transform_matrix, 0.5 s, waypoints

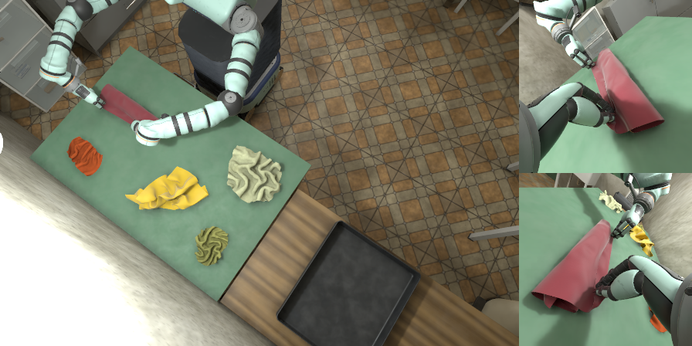R 690 -107 27, -13 3 -99, 18 98 0, 0, tips 13 36 105, 18 43 105, 3 40 105. L 680 110 25, -13 -3 -99, -17 99 0, 0, tips 13 -37 104, 18 -47 105, 3 -41 106. Base. Camera 819 747 1245, -20 -15 -97, -57 82 -1
right matrix: -0.976 0.177 -0.131 0.690 0.174 0.984 0.028 -0.107 0.134 0.005 -0.991 0.027; gripper: 0.000; thumb: 0.013 0.036 0.105; index: 0.018 0.043 0.105; middle: 0.003 0.040 0.105
left matrix: -0.977 -0.167 -0.134 0.680 -0.165 0.986 -0.028 0.110 0.137 -0.005 -0.991 0.025; gripper: 0.000; thumb: 0.013 -0.037 0.104; index: 0.018 -0.047 0.105; middle: 0.003 -0.041 0.106
base: 0.000 0.000 0.000

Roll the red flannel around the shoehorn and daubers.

right matrix: -0.975 0.177 -0.135 0.656 0.175 0.984 0.029 -0.107 0.138 0.004 -0.990 0.027; gripper: 0.001; thumb: 0.017 0.070 0.084; index: 0.015 0.020 0.093; middle: 0.005 0.027 0.098
left matrix: -0.977 -0.166 -0.137 0.646 -0.164 0.986 -0.028 0.111 0.140 -0.005 -0.990 0.026; thumb: 0.018 -0.070 0.084; index: 0.016 -0.026 0.094; middle: 0.005 -0.027 0.097
base: 0.032 0.000 -0.001
